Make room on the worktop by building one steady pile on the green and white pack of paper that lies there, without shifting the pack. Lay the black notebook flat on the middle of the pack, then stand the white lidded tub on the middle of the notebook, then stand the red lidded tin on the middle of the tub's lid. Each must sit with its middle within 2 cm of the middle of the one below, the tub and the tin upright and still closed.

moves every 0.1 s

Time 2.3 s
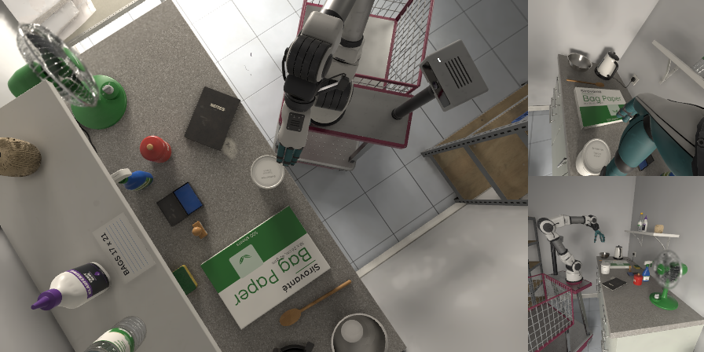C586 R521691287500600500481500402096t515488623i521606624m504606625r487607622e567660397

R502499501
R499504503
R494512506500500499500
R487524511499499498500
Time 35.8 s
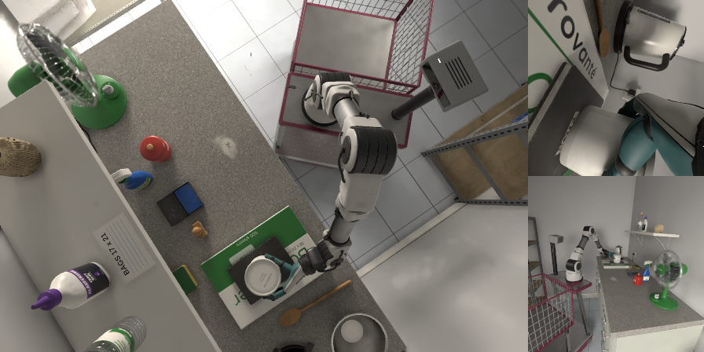C586 R503755186406534509490500400096t513484621i521600626m504602625r488603622e559666276

Rt502488493i500521489m500517491r500519490
Rt502483488i499522487m500513492r500515491
Rt500489493i500514491m500511493
Rt498498498i500504497r499504497
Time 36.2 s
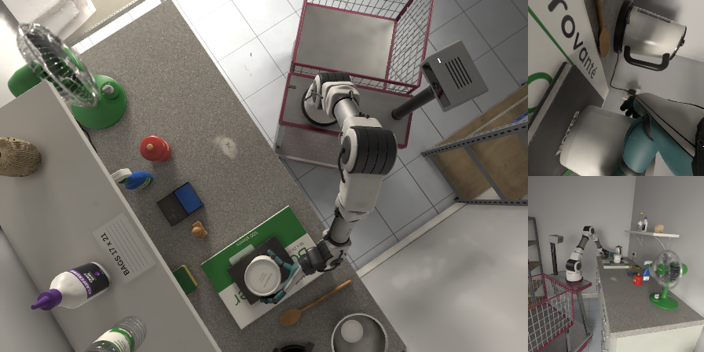C586 R503755186406534509490500400096t516470613i521620615m504617618r488619613e559666276

Rt500503501
hold
Rt501501500
hold
hold
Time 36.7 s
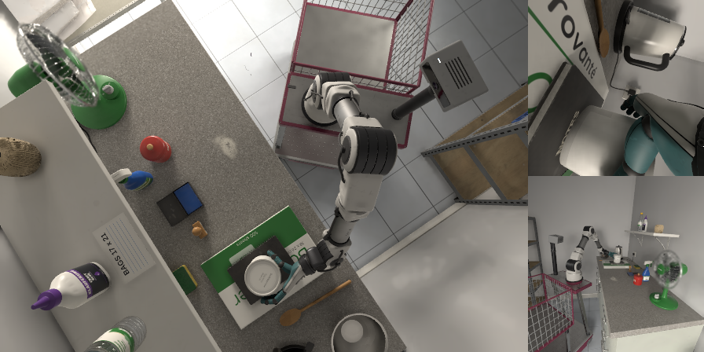C586 R503755186406534509490500400096t515472614i521621614m504622616r487622611e559666276

R507496500
R517492499
R529488498
R536486497
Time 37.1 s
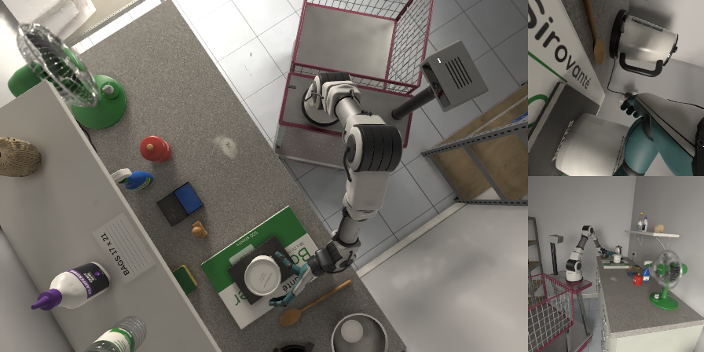C586 R512751185406534509491500400096t515472614i521621614m504622616r487622611e562665278

R539482498
R536478502
R527470509
R513462519
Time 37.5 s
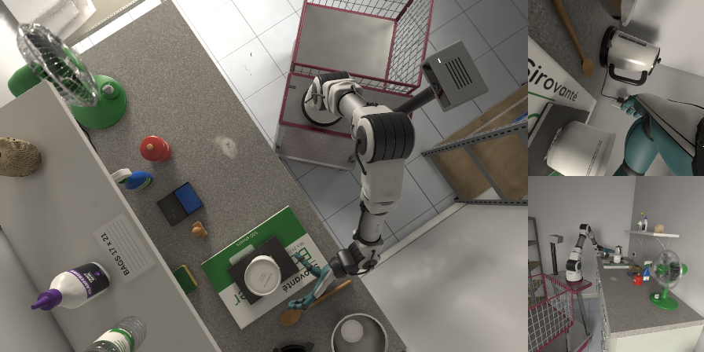C586 R524741187406534509491500400096t515472614i521621614m504622616r487622611e566661283

R498458529
R487461537500500499500
R477469543500499498500
R468482548500498497500
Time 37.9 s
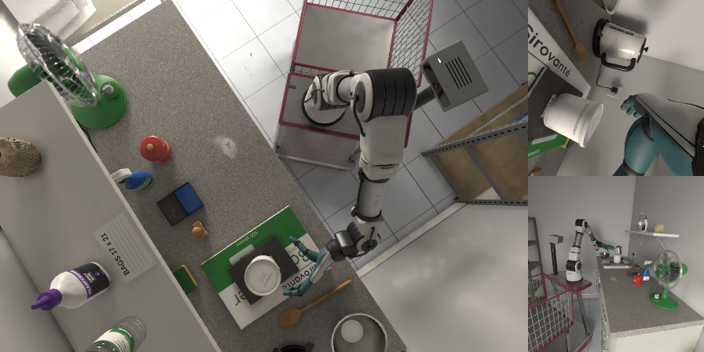C586 R517727204407536507492500400096t515472614i521621614m504622616r487622611e563651303

R463492548500498497500
R461496548500498496500
R462498548500498496500
R461499548500498496500
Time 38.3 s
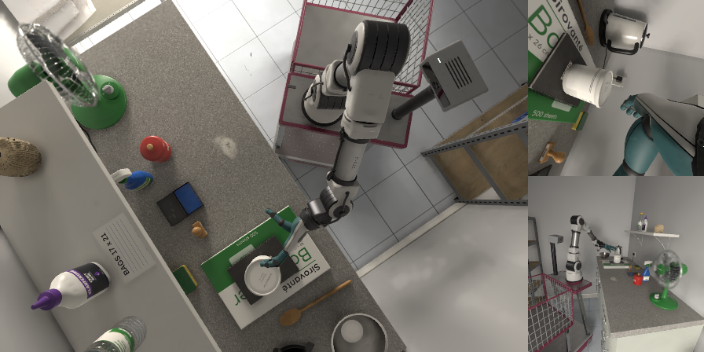C586 R500726224409541504496500400096t515472614i521621614m504622616r487622611e558645324

R461500548500498496500
R462501548500498496500
R462503547500498496500
R462506547500498496500
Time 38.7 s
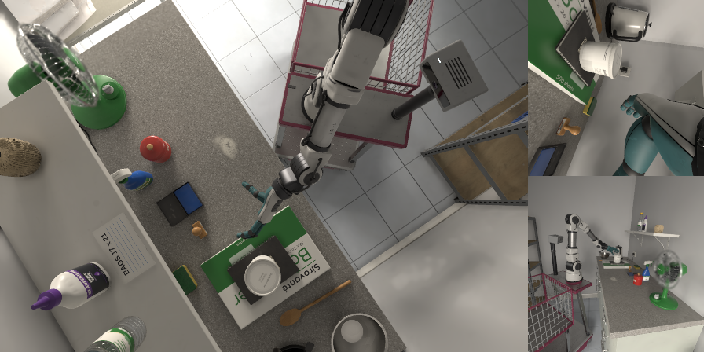C586 R482728244411546501500500400096t515472614i521621614m504622616r487622611e556644341

R462509548500498497500
R463511547500498497500
R469510540500498497500
R480507527500499498500
